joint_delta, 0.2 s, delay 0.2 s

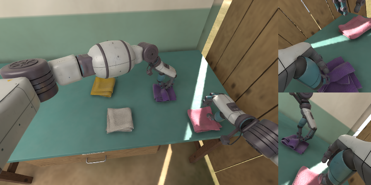R joints -18 50 14 142 10 -46 44, 479 -360 908, 40 0 -92, 92 0 40, 33, tips 21 31 153, 30 85 154, 6 85 155. L joints 92 13 -90 78 91 -50 -32, 690 -207 852, 0 2 -100, 0 100 2, 1, tips 23 -48 153, 31 -71 154, 6 -69 154. Torso joints 492. Base. Head -6 52. Camera 183 -8 1452, 62 -6 -78, -10 -99 0

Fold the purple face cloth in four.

R500500500500500501500499t500500500i500500500m500500500 L498497500497498501500499t500488495i499510496m500503498 B500500500 E500500
